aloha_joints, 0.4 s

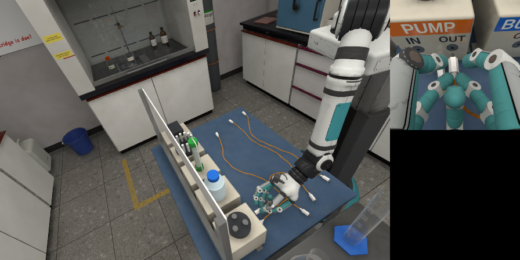R joints -46 78 87 44 -44 131, 608 401 58, 81 15 -57, -34 -67 -66, 22, tips 0 -28 146, 27 -9 147, 4 7 148, 12 -17 93, -9 -3 147. Torso joints 928. Base. Camera 798 718 775, -4 -75 -66, -96 20 -18
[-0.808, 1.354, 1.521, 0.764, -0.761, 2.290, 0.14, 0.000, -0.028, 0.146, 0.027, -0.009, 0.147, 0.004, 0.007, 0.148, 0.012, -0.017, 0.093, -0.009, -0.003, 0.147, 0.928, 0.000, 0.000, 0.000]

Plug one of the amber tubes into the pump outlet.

[-0.806, 1.361, 1.500, 0.776, -0.752, 2.278, 0.05, 0.000, -0.028, 0.146, 0.027, -0.009, 0.147, -0.002, 0.001, 0.143, 0.012, -0.017, 0.093, -0.002, 0.002, 0.143, 0.928, 0.000, 0.000, 0.000]
